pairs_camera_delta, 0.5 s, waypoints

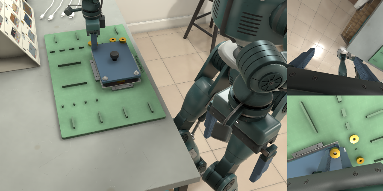R -188 -199 1308, -3 71 70, -14 -70 70, 25. L 166 107 648, -3 72 70, -58 -58 57, 110. Base. Camera 842, 3 -72 -70

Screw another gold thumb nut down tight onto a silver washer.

R: position x=+0 y=+0 z=+0 rotation rx=-2.3 ry=+47.0 rz=+45.8 grip=-25 | L: position x=+0 y=+0 z=+0 | base forward=+0 left=+0 turn_left=+0.0
